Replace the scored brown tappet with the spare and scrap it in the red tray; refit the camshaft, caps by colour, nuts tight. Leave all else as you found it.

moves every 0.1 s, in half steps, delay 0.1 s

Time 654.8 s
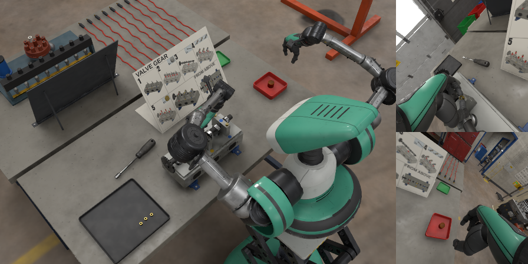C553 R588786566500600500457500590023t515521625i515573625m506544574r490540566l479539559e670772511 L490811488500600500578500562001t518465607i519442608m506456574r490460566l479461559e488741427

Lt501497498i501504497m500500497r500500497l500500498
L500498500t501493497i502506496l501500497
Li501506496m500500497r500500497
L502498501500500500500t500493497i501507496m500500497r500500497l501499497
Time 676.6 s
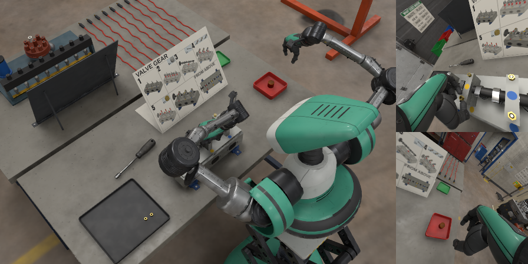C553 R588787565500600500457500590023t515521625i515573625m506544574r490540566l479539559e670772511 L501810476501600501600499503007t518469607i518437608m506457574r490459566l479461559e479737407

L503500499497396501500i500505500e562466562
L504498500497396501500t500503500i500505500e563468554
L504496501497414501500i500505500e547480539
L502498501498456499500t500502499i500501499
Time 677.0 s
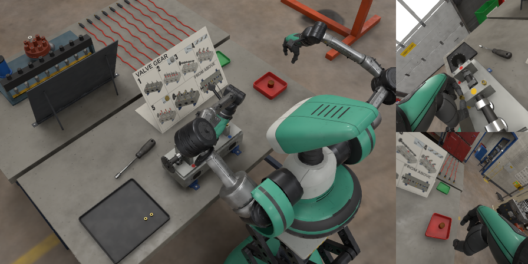C553 R588786565500600500457500590023t515521625i515573625m506544574r490540566l479539559e670772511 L502810476499600501570500571002t517467607i518442609m506457574r490459566l479461559e490732420

L500498500501488498500t501497498i501504497m500500499r500500499l500500499
Lt501493497i502506496m500500497r500500497l501500497
L502498501500500500500t501493497i502507496
L502498501500522500500t500497499i500504498m500500497r500500497l501499497
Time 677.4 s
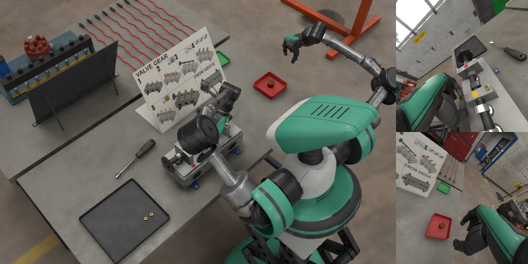C553 R588786565500600500457500590023t515521625i515573625m506544574r490540566l479539559e670772511 L502810476500600500562500579000t518465605i520444608m507457572r490459563l479461557e493731423

L498498499500566500500t500497499i500505497m500500497r500500497l501499497
L496498499500598500500t500498500i500504498m500500497e487480455
L498498499500612500500i501505497m500500497r500500497l500500498
L498498499500614500500t500496498m500500497l500500498
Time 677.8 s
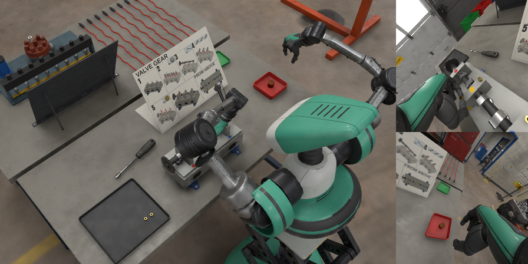C553 R588786565500600500457500590023t515521625i515573625m506544574r490540566l479539559e670772511 L501810476501600500596499528000t518465606i519444608m507457568r490459560l479460554e489728414

L497498501500612500500i501506497m500500497r500499497e459502416
L497498501502612501500t500495498i501507496m500500497l500499498
L499498502502612501500t501494498i502508496
L499498502500612500500m500499498r499499499e437568395
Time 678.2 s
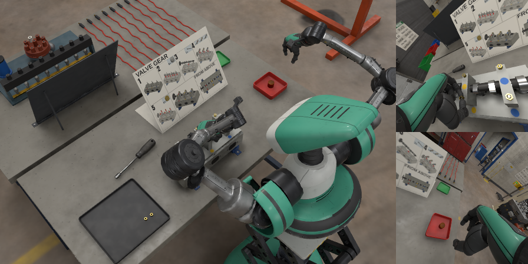C553 R588786565500600500457500590023t515521625i515573625m506544574r490540566l479539559e670772511 L501810476500600500590500456000t518465605i519444608m507457565r490459557l479460552e482730400

L499500502501612498500t501493497i502509495l500499499
L501500503503608499500m500499499r499499499e464568408
L501498503502600501500
L501498503500594500500
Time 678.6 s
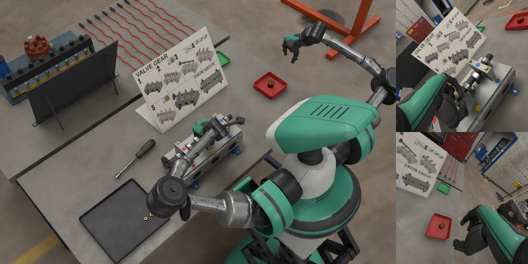C553 R587786565500600500457500590023t515521625i515573625m506544574r490540566l479539559e670772511 L500810477500600500522500402000t518465606i520445608m507455563r490458556l478459551e470747376

L503498503501590498500
L503498503503588499500e480560497
L502498501502590501500e477574517
Re499502502 L502498501500598500500e479570539
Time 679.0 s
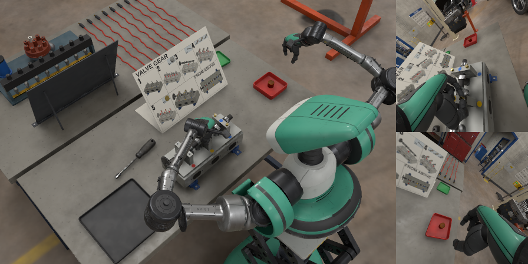C553 R587786565500600500457500590023t515521625i515573625m506544574r490540566l479539559e670772511 L501810477500600500457500410000t518465606i520445608m507455563r490458556l478458551e466759375

L502500501500606500500
L504498501500612500500
L504498500500614500500e500514592
L503498499500614500500
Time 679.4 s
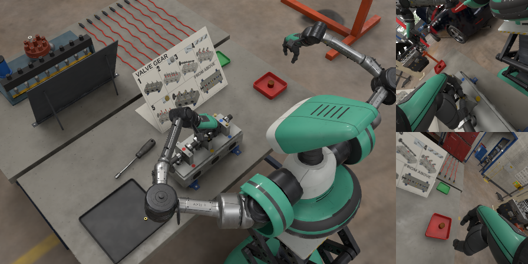C553 R588786565500600500457500590023t515521625i515573625m506544574r490540566l479539559e670772511 L501810477500600500405500468000t518465606i520445608m507455563r490458556l478458551e464767391

L503498499500614500500t500495498i500505497e516504604
L503500497499614502500t500499499i500502499
L503498497499600502500t500501500i500499500e526494584
L503498499497558501500t500502500
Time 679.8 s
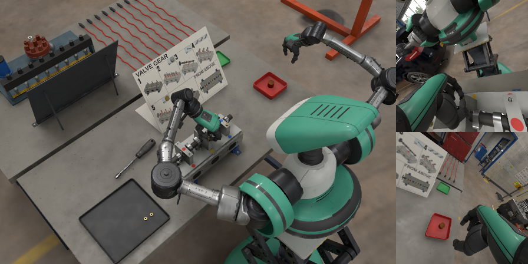C553 R588787566500600500457500590023t515521625i515573625m506544574r490540566l479539559e670772511 L502810477501600501411500546001t518466606i519444609m507455563r490458556l478458551e468768410

L500500500497506503500t500502500i500498500
L498500499499448504500t500503500i500498500
L496500499499406502500t500505500i500493499m500501503r500501502l500501501e476498421
L496500499500388500500t500503500i499494499m500500506r501503503l500502505
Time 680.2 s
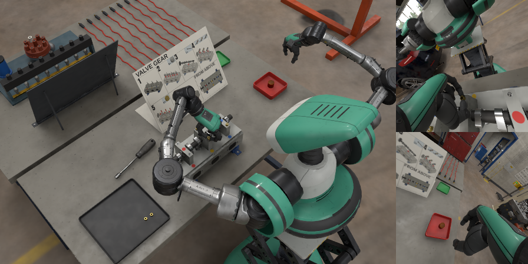C553 R588787566500600500457500590023t515521625i515573625m506544574r490540566l479539559e670772511 L502810477500600500404500529005t518469606i520442609m507455563r490458556l478459551e468768409

L496500499500386500500t499500500m500500506r500501506l500501504e484492396
L496498499500386500500m500500506r500501504
L498498499500388500500i499500500m500501505r500500503l501501504
L498500499502392501500t500499500r500500502l501501504e505480419
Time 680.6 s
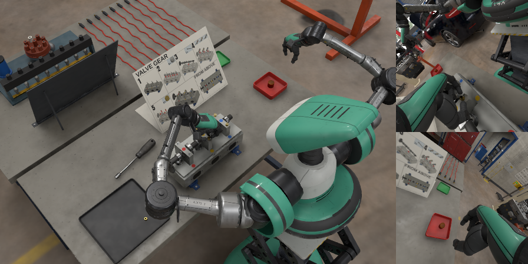C553 R588786565500600500457500590023t515521625i515573625m506544574r490540566l479539559e670772511 L501810477500600499420499440008t517470606i518436608m507456572r490460562l478460556e464766384

L499500497502394501500m500500502r500500502
L499498497502400501500r500500502l500500502
L501498498502404501500r500500502
L501498498500406500500r500500502e508470501
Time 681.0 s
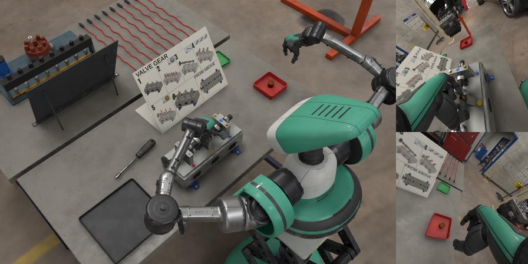C553 R588786565500600500457500590023t515521625i515573625m506544574r490540566l479539559e670772511 L500810477500600500482500402008t518469606i518436608m507456574r490460565l478461559e466761374

L501500498500404500500
L501500498501402503500
L501498498500396504500
L501498498499390504500e517444598
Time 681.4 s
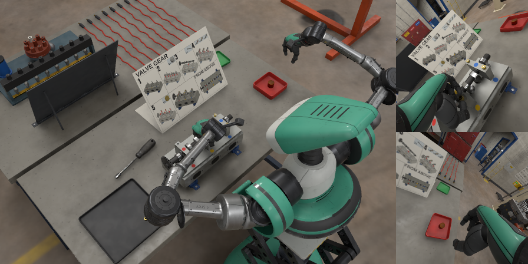C553 R588786565500600500457500590023t515521625i515573625m506544574r490540566l479539559e670772511 L501810476501600500552500414007t518469606i518436608m507456574r490460566l478461560e467754382

L501498498499386502500
L501498498499386504500e536456616
L503500499499386504500e540464609
L504498500499386504500t500497500i500504500e559448599
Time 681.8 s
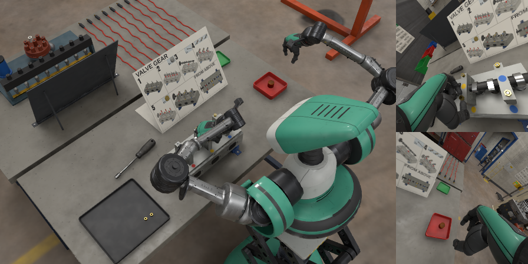C553 R588787565500600500457500590023t515521625i515573625m506544574r490540566l479539559e670772511 L501810476501600501598499481007t518469606i518436608m507456574r490460566l478461560e474745405

L503498497497386503500t500495500i501505500e578430583
L503496499497386503500t500496500i501505500e583434569
L502498501499386502500i501505500e574452558
L502496501499400502500i500505500e552476543
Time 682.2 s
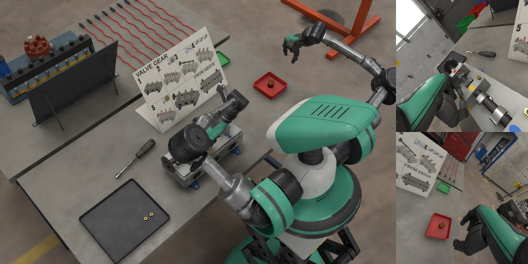C553 R588786565500600500457500590023t515521625i515573625m506544574r490540566l479539559e670772511 L502811476500600501580499560001t518465606i519442608m507456574r490460566l478461560e489733420

L500496500499442502500t500501500i500501499
Lt500500498i500503497r500500499l501500499
L500498500500498500500t501496497i501506496m500500497r500500497l501500497
Lt501494496i501507496
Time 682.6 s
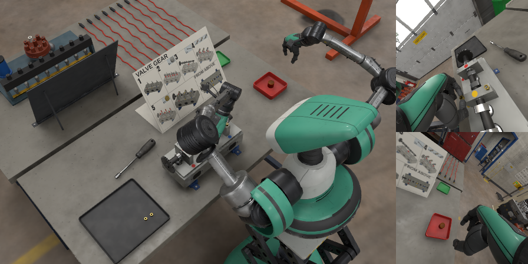C553 R587786565500600500457500590023t515521625i515573625m506544574r490540566l479539559e670772511 L502810476500600500562500579001t517465605i519443607m507456573r490460565l479461559e492732423

L500498500500514500500m500500497r500500497l501500497
L498498499500556500500t501493498i502508497m500500497r500500497l501500497
L498498499500594500500t500495499i501506498m500500497e488480459
L496498499500610500500m500500497r500500497l500500498
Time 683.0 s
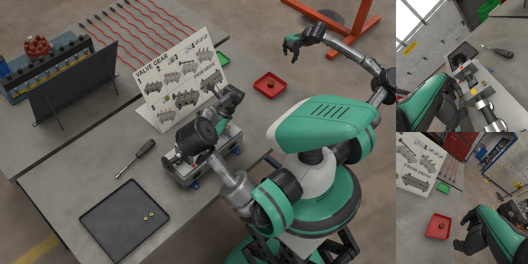C553 R588787566500600500457500590023t515521625i515573625m506544574r490540566l479539559e670772511 L502810476500600500586500551000t518464606i519444608m507456569r490460561l479461555e491730418

L496498500500612500500i501507496m500500497l500500498e468490430
L497500501500612500500t501494497m500500497r500499497l500499498
L497500501500612500500m500500497l500499498e454512406
L497498501501612498500t501493497i501508496
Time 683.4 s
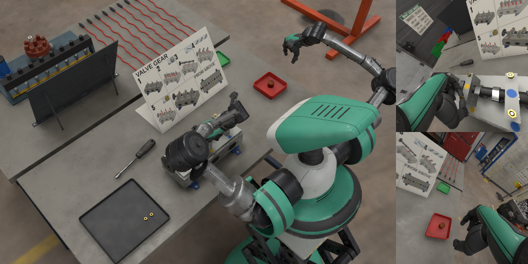C553 R588786565500600500457500590023t515521625i515573625m506544574r490540566l479539559e670772511 L501810476500600500595500470000t518464606i519444608m507456565r490460558l479460552e482730401

L499498502501614498500m500499498r500499499l500499499
L501500503501614498500e445576396
L501500503502610501500
L501500503502600501500r499499499l500499499
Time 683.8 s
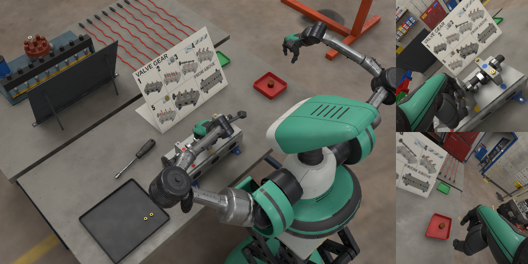C553 R587786565500600500457500590023t515521625i515573625m506544574r490540566l479539559e670772511 L500810476500600499550499414000t517464606i519444608m507455563r490459557l479459551e473740385

L501500503502594501500
L501498503501590498500
L501498503501588498500e482556496
L503498503502590501500e478568513
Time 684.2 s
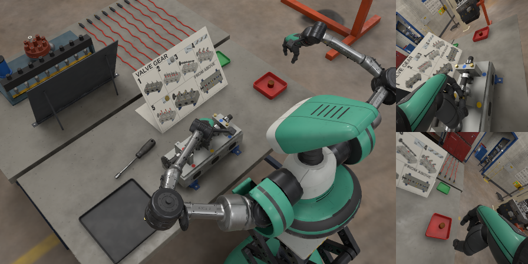C553 R588786565500600500457500590023t515521625i515573625m506544574r490540566l479539559e670772511 L500810477500600499476499403000t517464606i519445608m507455563r490458556l478458551e467755374

L504500501502596501500e478568535
Re500498500 L502500501500604500500
L504498501500610500500e492528574
L504498500500614500500
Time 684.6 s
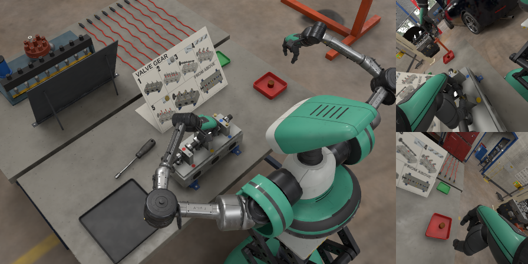C553 R588786566500600500457499590023t515521625i515573625m506544574r490540566l479539559e670772511 L501810477499600500416499445000t518464606i518444609m507455563r490458556l478458551e464765385

L504500500500614500500e505516600
L504500500500614500500t500494497i501506496r500499500
L503500497500614500500t500498499i500502499e522500600
L503500497499606502500t500501500i500499500r500501500
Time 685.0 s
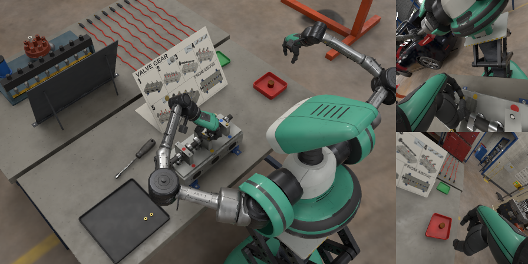C553 R587787566500600500457500590023t515521625i515573625m506544574r490540566l479539559e670772511 L502810477501600501404501526000t518465606i518444609m507455563r490457556l478458551e467768405

L503498499499566502500t500501500i500499500r500501500
L500500500499516502500t500502500i500498500
L498500499499458504500t500503501i500498500e490496471
L496500499499412504500t500505500i499493500m500500502r500500501l500501501
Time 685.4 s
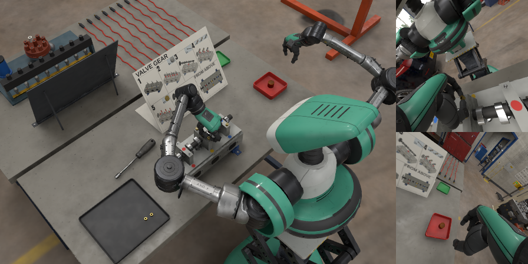C553 R588787566500600500457500590023t515521625i515573625m506544574r490540566l479539559e670772511 L502810477501600501412500548003t518467607i518442609m507455563r490458556l478458551e469768412

L496500499499390502500i499494499m500501506r500502503l501503503e476496405
L496500499500386500500t500501499i500496499r500501506l500501504
L496498499500386500500t500499499i500500499m499500506r500501504l500501503e490486396
L498498499503386499500t500498500m499500505r500500503l501500505
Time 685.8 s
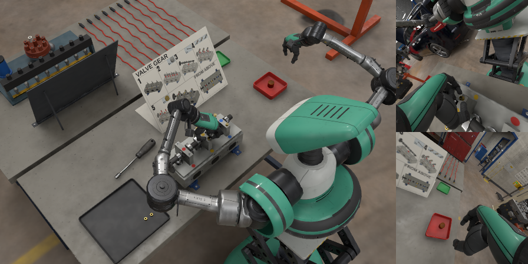C553 R588786565500600500457500590023t515521625i515573625m506544574r490540566l479539559e670772511 L501811477499600499408499462009t518470606i518436608m507456569r490460561l478460554e464766390

L498498499503390499500m500500505r500500502l501501504
L499500497502394501500m500500502r500500502l501500504
L499500497502398501500m500500502r500500502l500500502e511474448
L501498498502402501500m500500501r500500502
